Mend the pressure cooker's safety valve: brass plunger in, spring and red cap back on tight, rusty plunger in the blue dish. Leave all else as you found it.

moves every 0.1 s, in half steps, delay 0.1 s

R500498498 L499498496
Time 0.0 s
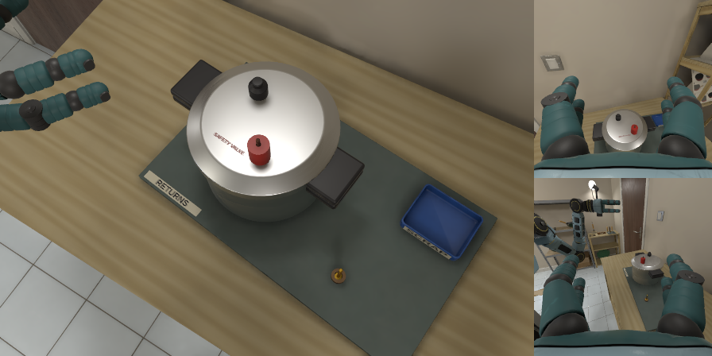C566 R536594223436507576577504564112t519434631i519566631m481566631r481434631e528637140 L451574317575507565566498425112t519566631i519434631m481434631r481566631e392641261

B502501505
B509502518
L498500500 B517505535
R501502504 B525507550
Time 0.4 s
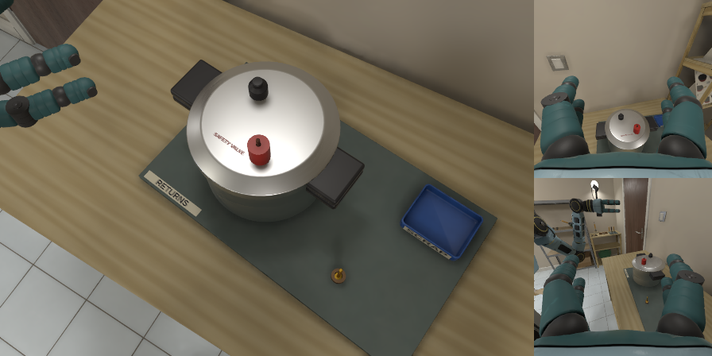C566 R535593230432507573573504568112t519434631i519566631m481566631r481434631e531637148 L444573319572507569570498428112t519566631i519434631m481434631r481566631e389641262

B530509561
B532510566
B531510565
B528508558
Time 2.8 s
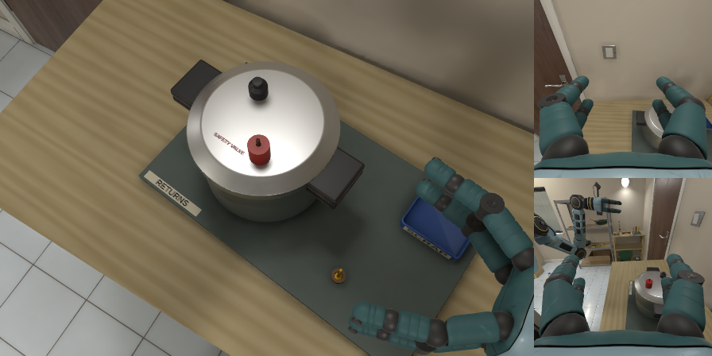C566 R522593277414507551551504586112t519434631i519566631m481566631r481434631e542637196 L414575336555520581583501444080t519547631i519451632m481451632r481549632e368635270

L543504492473526526500t500489500i500511500m500511500r500489500
L545506492473528526500t500489500i500511500m500511500r500489500
L549508493473528528500t500489500i500511500m500511500r500489500
L555510491473528528500t500488500i500511500m500511500r500489500
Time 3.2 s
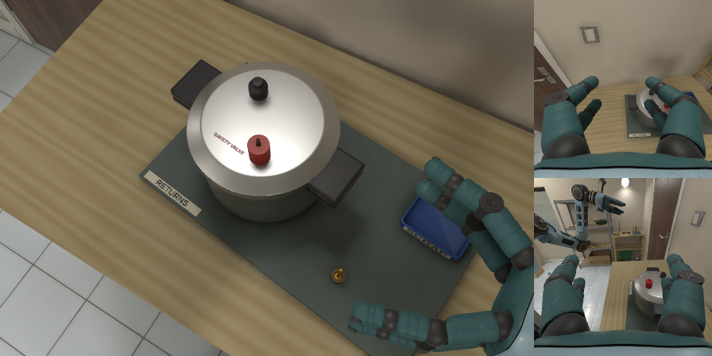C566 R522593277414507551551504586112t519434631i519566631m481566631r481434631e542637196 L422576335562540568573503432054t519534631i519463632m481463632r481537632e363623277

L561514492477528530500t500495500i500512500m500512500r500488500
L569520491479530528500t500494500i500505500m500505500r500495500
L577528491481532528500i500506499m500506499r500494499
L583534490485532529500t500493498i500508498m500508498r500492498
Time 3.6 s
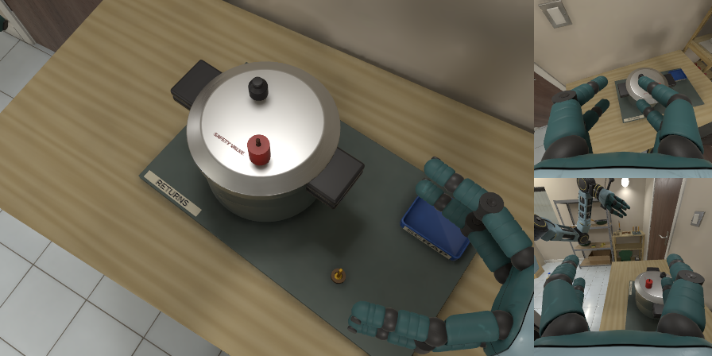C566 R522593277414507551551504586112t519434631i519566631m481566631r481434631e542637196 L433580334563559551560505420037t519525632i519473631m481473631r481527631e360610283

L591542491487534529500t500498499i500502499m500502499r500498499
L599552490491534529500t500501500i500501500m500501500r500499500
L608562488495536530500t500502501
L612570489497536530500
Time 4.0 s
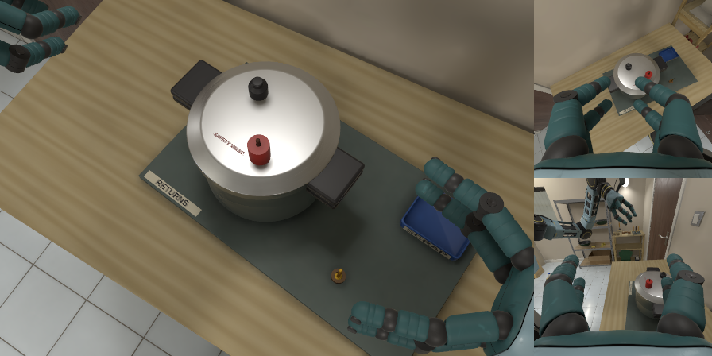C566 R522593277414507551551504586112t519434631i519566631m481566631r481434631e542637196 L448589333559572535543508410032t519524631i519476631m481476631r481524631e368605290

L610580489499536530500
L608586488501536530500
L601594490501534532500
L597596491501532534500
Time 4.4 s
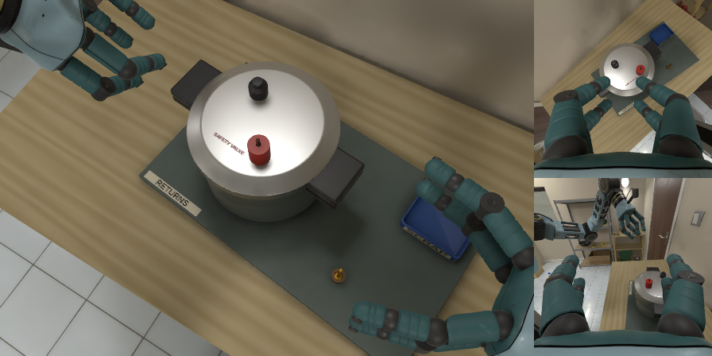C566 R522593277414507551551504586112t519434631i519566631m481566631r481434631e542637196 L465603331551583523523513404032t519524631i519476631m481476631r481524631e382606295

L589596493498530536500
L581594494497528536500
L569588495494526538500
L561580496492524537500
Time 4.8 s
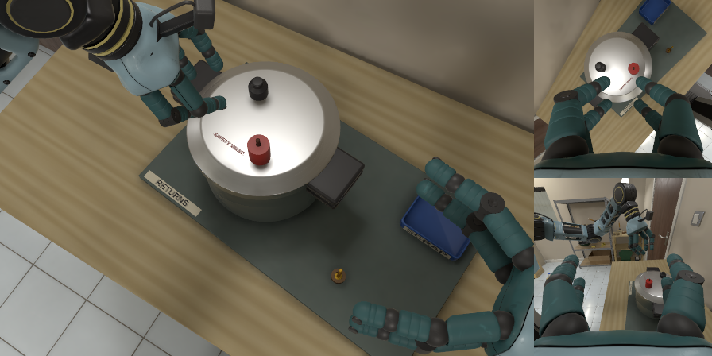C566 R522593277414507551551504586112t519434631i519566631m481566631r481434631e542637196 L478619331536592514505513401032t519524631i519476631m481476631r481524631e397607298

L553572495490522539500
L547566497488518541500
L541560496488516539500
L535554495490514537500
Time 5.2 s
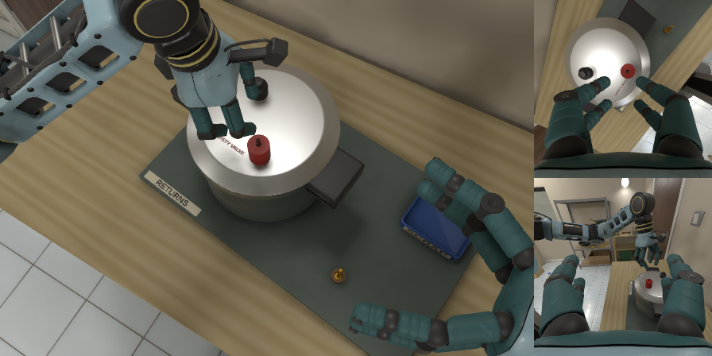C566 R522593277414507551551504586112t519434631i519566631m481566631r481434631e542637196 L485630331515599504492506401032t519524631i519476631m481476631r481524631e412604297

L529542495493512529500
L520530496496510522500
hold
hold
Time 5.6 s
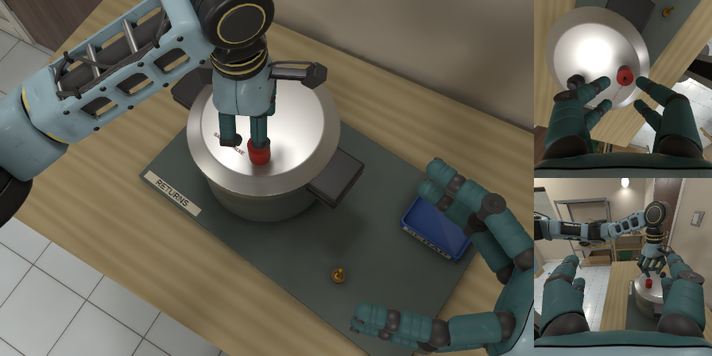C566 R522593277414507551551504586112t519434631i519566631m481566631r481434631e542637195 L488636331501600500485500401032t519524631i519476631m481476631r481524631e422601295

hold
L498500498500500500500
hold
hold
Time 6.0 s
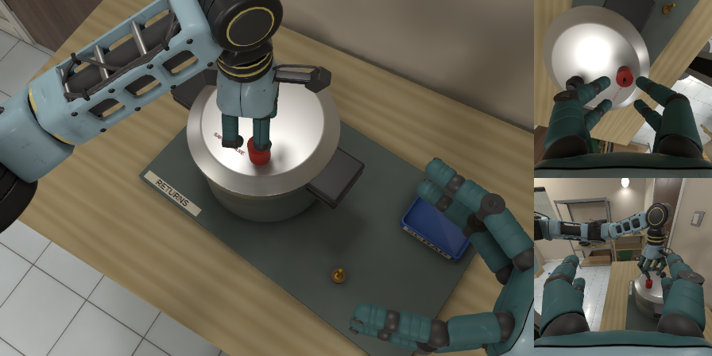C566 R522593277414507551551504586112t519434631i519566631m481566631r481434631e542637195 L489637330500600500485500401032t519524631i519476631m481476631r481524631e423601295

hold
L500508496
L500520496
L501534494
L500544496
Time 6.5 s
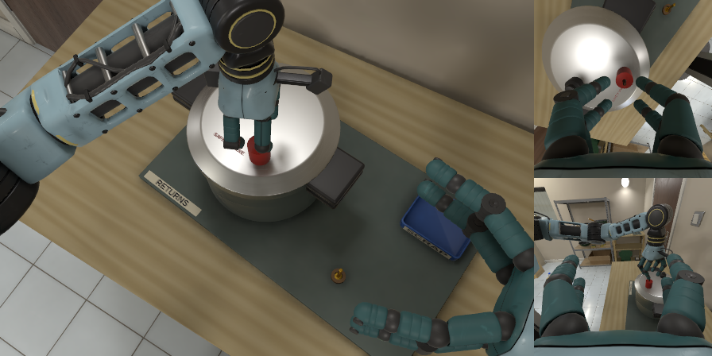C566 R522593277414507551551504586112t519434631i519566631m481566631r481434631e542637196 L489639330500600500485500401032t519524631i519476631m481476631r481524631e423602295

L500552496
L500556498
L498552496
L498540498500506500500
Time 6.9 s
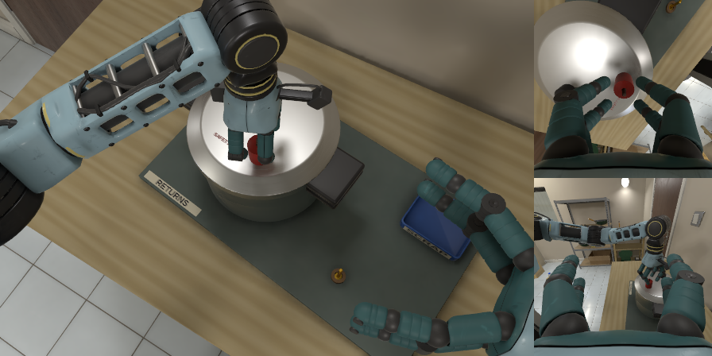C566 R522593277414507551551504586112t519434631i519566631m481566631r481434631e542637196 L489647330500600500485500401032t519524631i519476631m481476631r481524631e423606294

L496524498500538500500
L498510498502574500500
L498502498502602500500
L498500498500616500500t500495500i500504500m500504500r500496500
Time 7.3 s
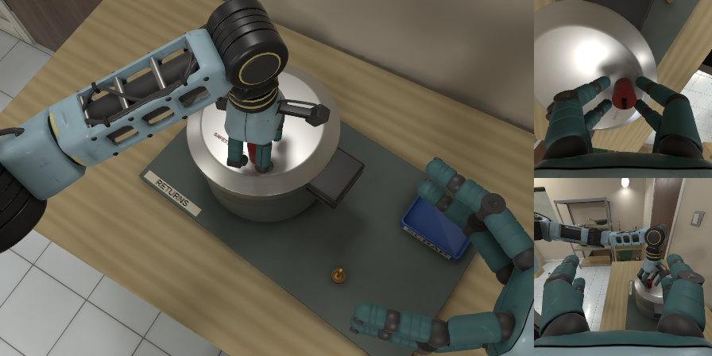C566 R522593277414507551551504586112t519434631i519566631m481566631r481434631e542637196 L489651330500600500462500408032t519524631i519476631m481476631r481524631e422607294

L498498498500620500500t500496499i500505499m500505499r500495499e497482506
L498498498500620500500t500496500i500504500m500504500r500496500
L498498498500620500500t500495499i500507499m500507499r500493499
L496498498498614500500t500500501i500499500m500499500r500501500
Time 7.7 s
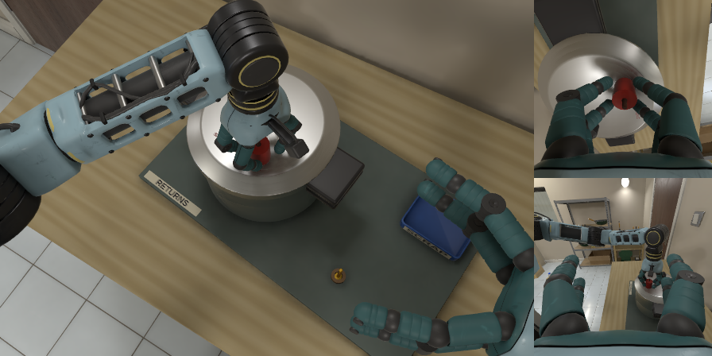C566 R522593277414507551551504586112t519434631i519566631m481566631r481434631e542637195 L489652330500600501413500452023t519520631i519480630m481480630r481520630e421605295

L496500498498584500500i500499501m500499501r500501501
Lt500502500i500498501m500498501r500502501
L498500498500518500500
Lt500494500i500505500m500505500r500495500
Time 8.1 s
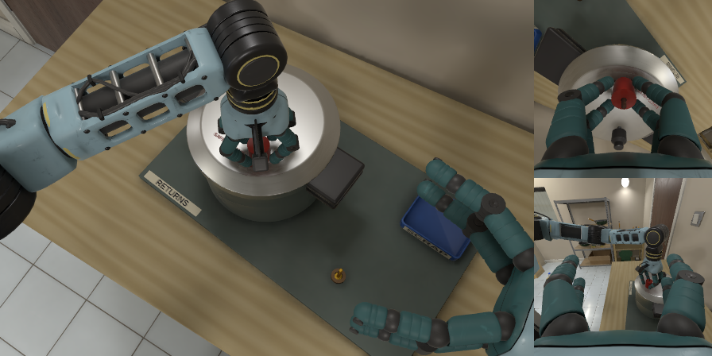C566 R522593277414507551551504586112t519434631i519566631m481566631r481434631e542637195 L489652330500600500400500494023t519520631i519480631m481480631r481520631e421604295

Lt500495500
L498498498t500495500i500505500m500505500r500495500
Lt500499500i500505500m500505500r500495500
Li500505500m500505500r500495500
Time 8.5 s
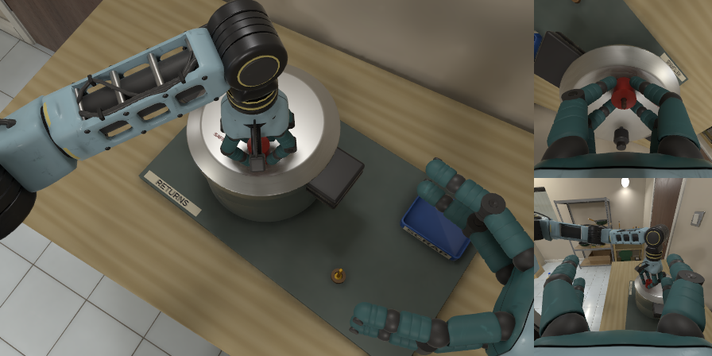C566 R522593277414507551551504586112t519434631i519566631m481566631r481434631e542637195 L489652330500600500400500495014t519516631i519485631m481485631r481515631e421604295

Li500505500m500505500r500495500
Li500500499m500505500r500499500
Li500499500m500505500
Lm500506500
Lt500496499i500504499m500504499r500495499
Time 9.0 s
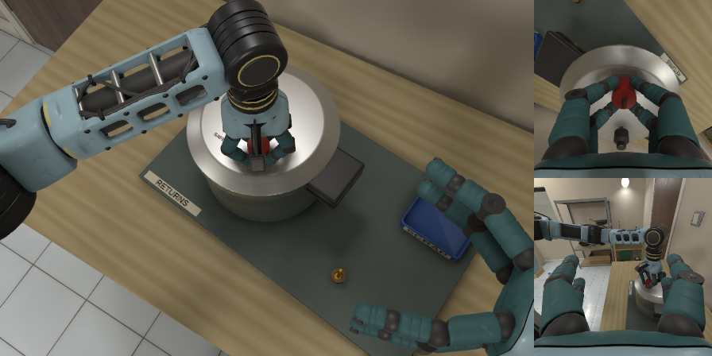C566 R522593277414507551551504586112t519434631i519566631m481566631r481434631e542637195 L489652330500600500400500495013t519516632i519486631m481491632r481513632e421604295

Lt500491497i500513495m500510495r500487495
Lt500488496i500516493m500514492r500483493
Lt500490496m500514492r500485493
Lr500485493
Lt499491496i500514493m500513493
Li500515493
Lm500514493r500485492
Lm500514492r500484492
Lt499491496i500516493m500515492
Li500516492r500484492
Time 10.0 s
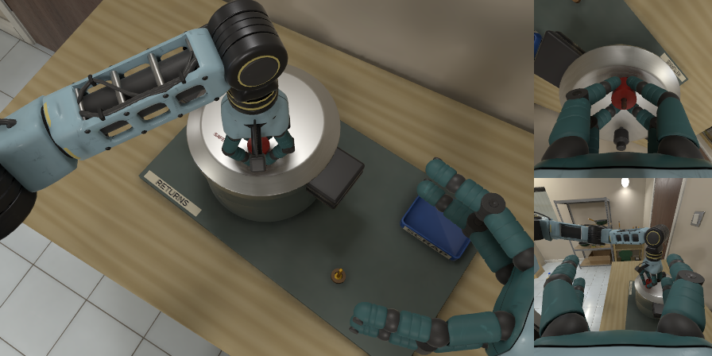C566 R522593277414507551551504586112t519434631i519566631m481566631r481434631e542637195 L489652330500600500400500494006t519512630i519490630m481494630r481509631e421604295

hold
L496494496t499490495i500517491m500516491r500483491
hold
Lr500482491
Lt499489495i500519491m500518490r500481490
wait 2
L496494496500456500500
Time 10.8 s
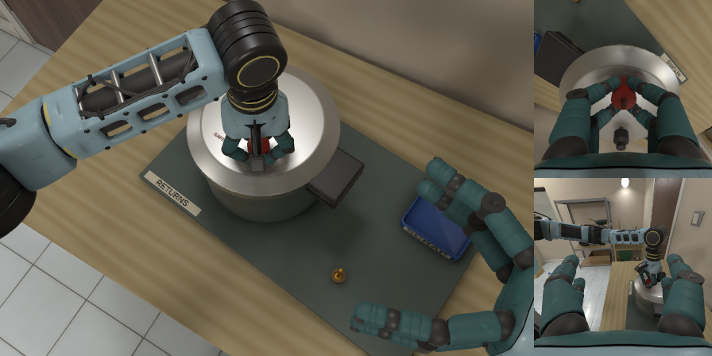C566 R522594277414507551551504586112t519434631i519566631m481566631r481434631e542637195 L489652330500600500400500494005t519511630i519490630m481494630r481509630e421604295

L496494496500410500500
L496494496500374500500
L496494496500360500500
L496494496500356500500e507506495
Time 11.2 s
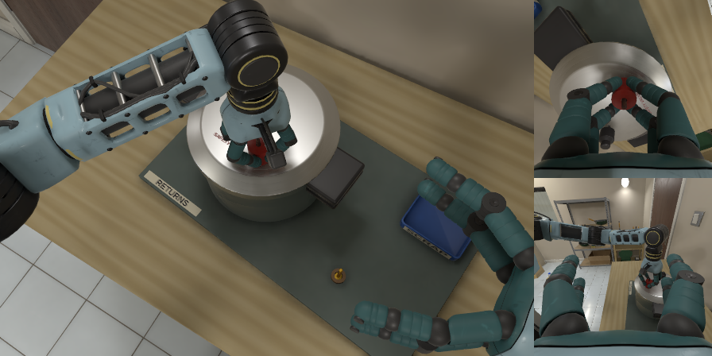C566 R522594277414507551551504586112t519434631i519566631m481566631r481434631e542637195 L489652330500600500413500450004t519511630i519491630m481493630r481508630e421606294

L496494496500354500500
L498494496500354500500
L498494496502354500500
L498494496502356500500
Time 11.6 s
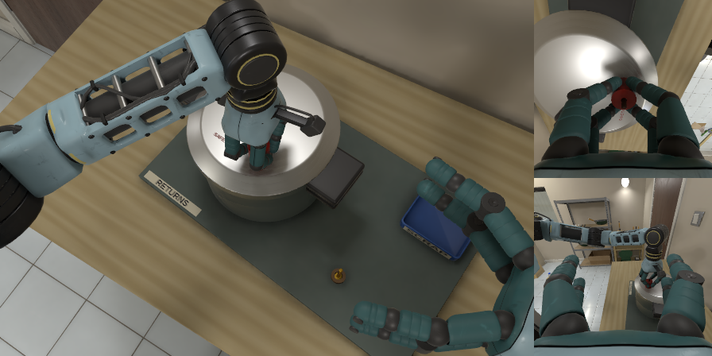C566 R522594277414507551551504586112t519434631i519566631m481566631r481434631e542637195 L489652330500600499477499403004t519511630i519491630m481493630r481508630e422608294

L498494496502356500500
L500494496500356498500e509510493
L500494496500356498500
L500494496500356500500
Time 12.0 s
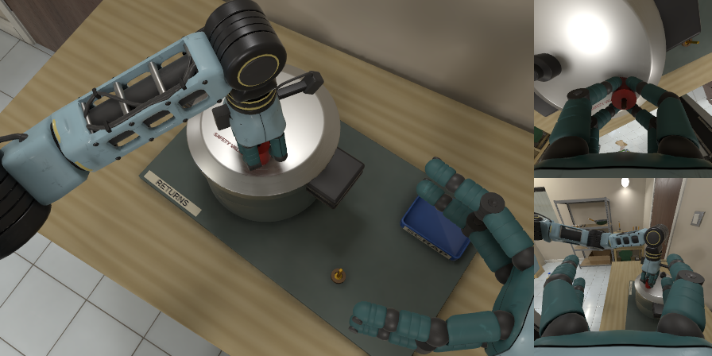C566 R522593277414507551551504586112t519434631i519566631m481566631r481434631e542637195 L489652330500600500555500416004t519511630i519491630m481493630r481508630e423610292

L500494496500356500500
L502494498502356500500e515508491
L502494498502362500500t500492497i500514493m500515492r500486493
L502494498502398500500t500497499i500505498m500505498r500495498
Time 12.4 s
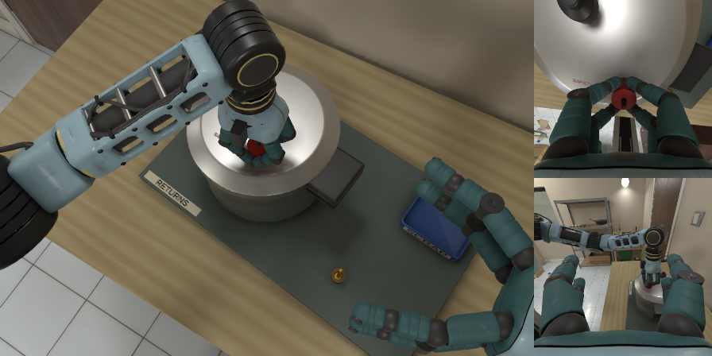C566 R522593277414507551551504586112t519434631i519566631m481566631r481434631e542637196 L489652329500600500598500482004t519511629i519491630m481493630r481508630e424612291

L500494498500440500500t500501500i500499500m500499500r500501500
Lt500504500i500497500m500497500r500503500
L500496500500498500500t500505500i500496500m500496500r500505500
L498496500500544500500m500497499
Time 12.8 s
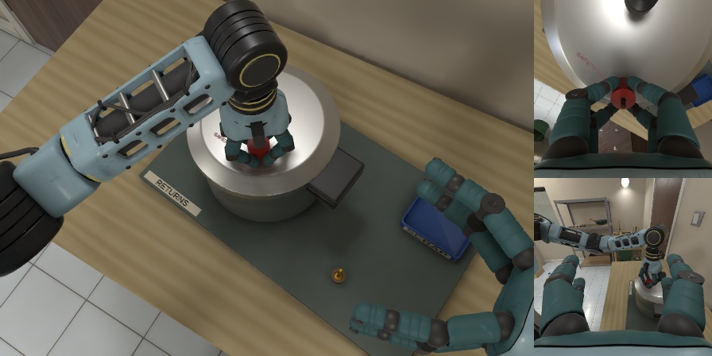C566 R522593277414507551551504586112t519434631i519566631m481566631r481434631e542637196 L489651329500600500598500517010t520513630i519487631m481490631r481511631e425613290

L498496498500590500500t500501500i500499499
L496498498500624500500t500499500i500500499m500499499
L496498500500640500500e491480511
L498498500500644498500i500501499
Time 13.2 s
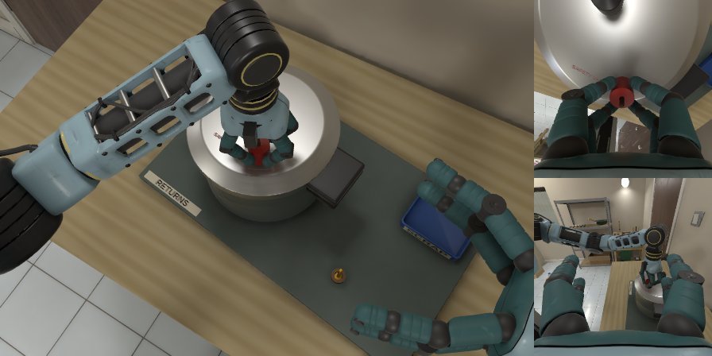C566 R522593277414507551551504586112t519434631i519566631m481566631r481434631e542637196 L489651329500600500595500470015t520515630i519484631m481487630r481514631e424611292

L498500500500646500500
L498498500500646500500
L498498500500646500500
L498498498500646500500
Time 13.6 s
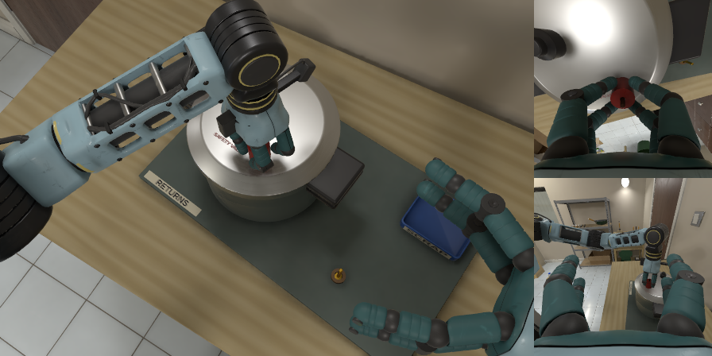C566 R522593277414507551551504586112t519434631i519566631m481566631r481434631e542637196 L489651330499600500543500410014t520515630i519485630m481487630r481514631e423609293

L498498498500646500500e495482508
L498498498498646500500
L498500498498646500500
L498498498498646500500m500501501
